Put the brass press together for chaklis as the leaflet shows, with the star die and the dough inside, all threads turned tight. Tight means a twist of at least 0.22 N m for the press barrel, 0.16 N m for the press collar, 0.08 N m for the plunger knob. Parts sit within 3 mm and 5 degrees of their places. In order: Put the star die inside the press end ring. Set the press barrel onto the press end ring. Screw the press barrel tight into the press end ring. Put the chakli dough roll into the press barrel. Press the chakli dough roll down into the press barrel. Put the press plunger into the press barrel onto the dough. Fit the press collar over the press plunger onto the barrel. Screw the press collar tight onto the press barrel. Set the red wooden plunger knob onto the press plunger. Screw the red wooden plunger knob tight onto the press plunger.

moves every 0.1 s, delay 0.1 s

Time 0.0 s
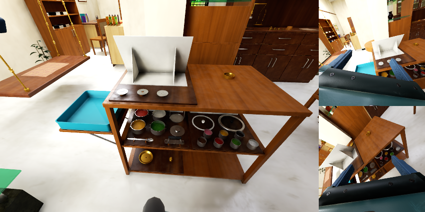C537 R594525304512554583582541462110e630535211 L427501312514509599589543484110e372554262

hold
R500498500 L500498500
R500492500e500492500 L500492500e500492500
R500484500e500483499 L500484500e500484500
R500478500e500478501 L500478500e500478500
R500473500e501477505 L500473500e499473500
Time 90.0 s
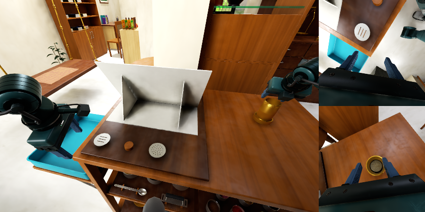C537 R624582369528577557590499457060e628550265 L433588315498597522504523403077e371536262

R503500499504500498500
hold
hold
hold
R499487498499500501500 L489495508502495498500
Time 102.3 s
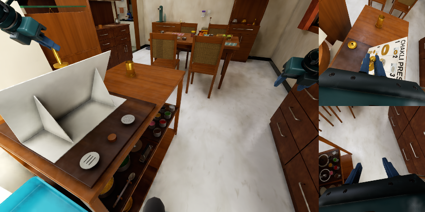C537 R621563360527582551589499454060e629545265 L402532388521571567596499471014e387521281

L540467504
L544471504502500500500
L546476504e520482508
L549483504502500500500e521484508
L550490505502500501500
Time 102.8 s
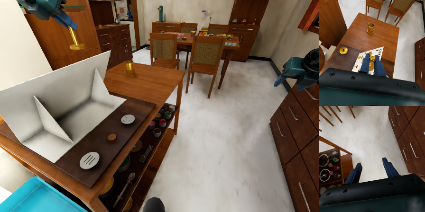C537 R621563360527582551589499454060e629545265 L425516390521569569596500471014e398512287

L551499506
L550506506501500500500
L549514506
L546520507500499500500
L543525508
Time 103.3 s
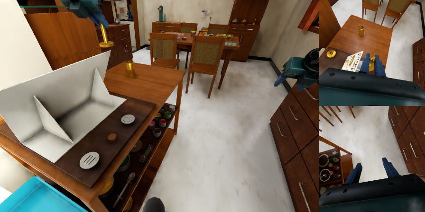C537 R621563360527582551589499454060e629545265 L453517393520568570596501471014e409508293

L542530508500499500500
L539532508500499500500
L536534508499499500500
L535536509499499500500
L534537509499499500500
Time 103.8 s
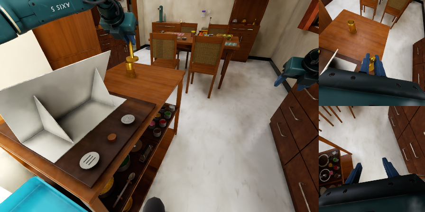C537 R621563360527582551589499454060e629545265 L475533397519569570596501473014e421512300

L532536509499499500500
L528533508499499500500
L522527506499499500500
L517520504
L509510502
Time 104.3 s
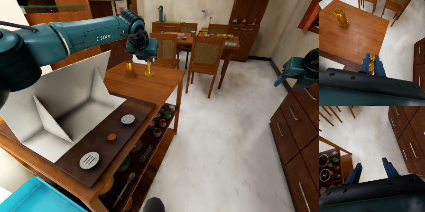C537 R621563360527582551589499454060e629545265 L491552402517570569597501475014e435520305

hold
hold
hold
hold
B501499501
L500499500 B502497502
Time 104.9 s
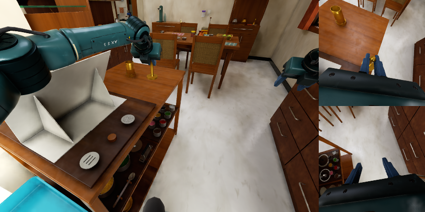C537 R621563360527582551589500454060e629545265 L493555403517571569597500475014e437522306

B503495504
B505493506
B507491508
B508488509
B509486511
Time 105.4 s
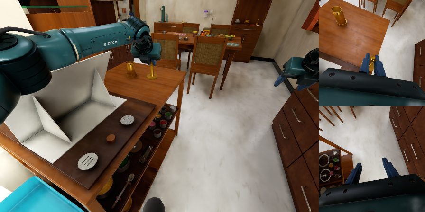C537 R621563360527582551589499454060e629545265 L493555403517570569597500475014e437522306

B510485512
B512483514
B513481516
B515479517
B516478518
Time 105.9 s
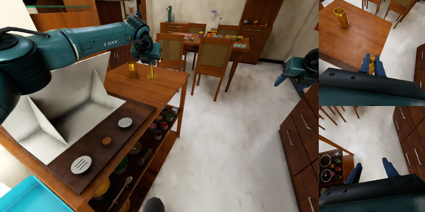C537 R621563360527582551589499454060e629545265 L493555403517570569597500475014e437522306

B517476520
B518475522
B519473523
B520471523
B521469524
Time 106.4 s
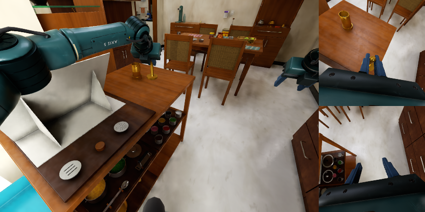C537 R621563360527582551589499454060e629545265 L493555403517570569597500475014e437522306

B522468526
B524468528
B524467528
B525465529
B525464530
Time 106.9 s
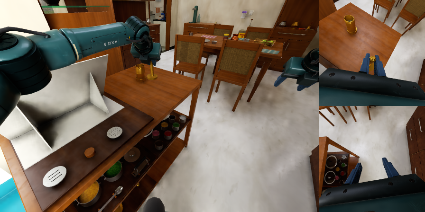C537 R621563360527582551589499454060e629545265 L493555403517571569597500475014e437522306

B526464530
B527463531
B528462531
B528461532
B527461532
